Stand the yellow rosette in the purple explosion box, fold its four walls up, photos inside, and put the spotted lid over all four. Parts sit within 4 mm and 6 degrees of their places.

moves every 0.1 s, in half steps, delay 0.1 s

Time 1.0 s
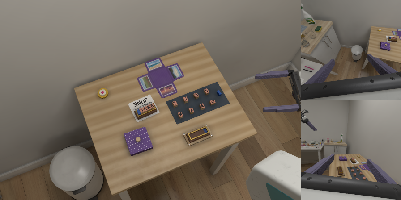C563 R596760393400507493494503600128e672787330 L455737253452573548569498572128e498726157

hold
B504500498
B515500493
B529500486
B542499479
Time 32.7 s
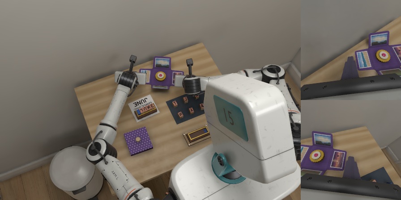C563 R537817443504580560600500493000e609760408 L475818447504580560600500493000e455761333

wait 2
R494504500 L504506499
R487504501 L510504501
R483502501 L515502500
R483502501 L518502501
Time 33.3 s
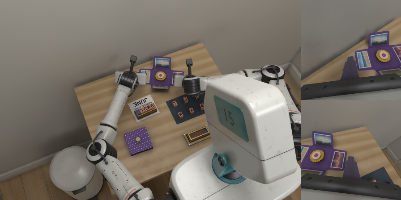C563 R536817443505580560600500493000e608760408 L475817447503580560600501494000e455761334

R487502503 L513502499
R489502501 L510502501
R493500502 L506500502
R493496502 L506496502
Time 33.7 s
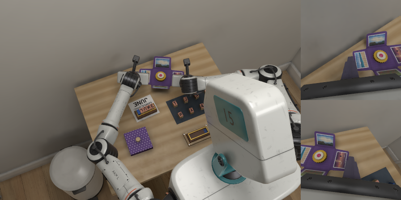C563 R535817443505580560600499493000e606760408 L477818447503580560600501494000e455761334

R493490502e498488506 L506490502
R494484500e498482508 L508484500
R492480498e496478507 L509480498
R490480499e494478507 L511480499
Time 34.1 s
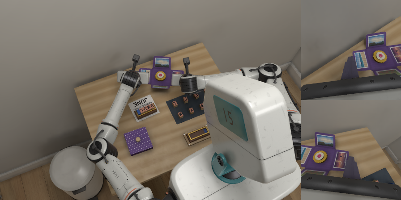C563 R534815443505580560600499493000e606757410 L477816447503580560600501494000e455760334

R487478501 L513480499
R488480499 L513482499
R492492498 L506494500
R501510498 L499510502
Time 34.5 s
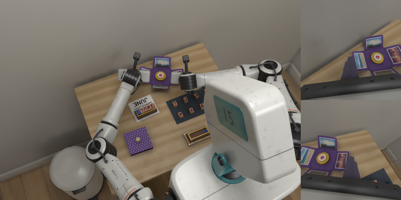C563 R533811443505580560600499493000e605754410 L478812447503580560600501494000e454759334

R507520498 L494520500
R509520498 L494520500
R509520498 L489520501
R510518501 L487518501
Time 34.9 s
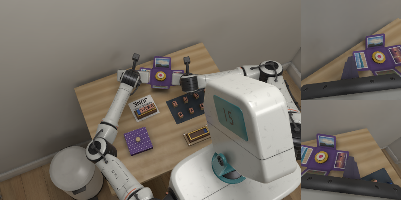C563 R535815443504580560600500493000e607756410 L477815447504580560600500493000e455760334

R508512500
hold
hold
hold
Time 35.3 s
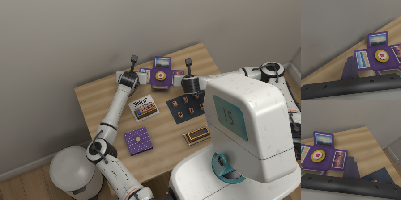C563 R536817443504580560600500493000e608757409 L476817447504580560600500493000e455761334

R496500501 L504500501
R491500502 L508502500
R491500502 L508502500
R494500500 L506500500
R496496501498496506500 L506496500500504494500
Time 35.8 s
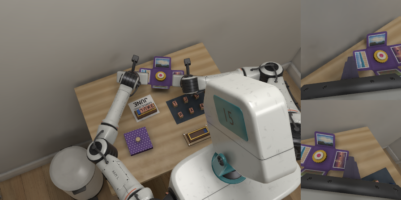C563 R535817443504580560600500493000e606757409 L477817447504580560600500493000e455761334

R496492501498494514500 L506492500500508485500
R496486501498490522500 L506488500498510479500
R492484500496486528500 L506482502499512473500
R489480501496484530500 L510478503500514469500
